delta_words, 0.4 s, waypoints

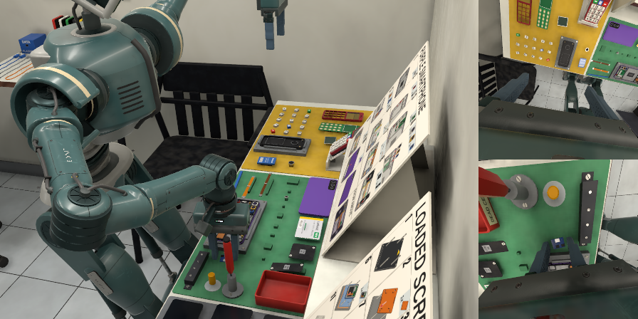R -80 743 853, -1 100 0, -99 -1 15, 33. L 70 439 1369, 0 100 0, -29 0 -96, 110. Base. Camera 759, -3 51 86, 100 7 0

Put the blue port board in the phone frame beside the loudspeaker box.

R down 6 away 1 tipaway 0 B500500500
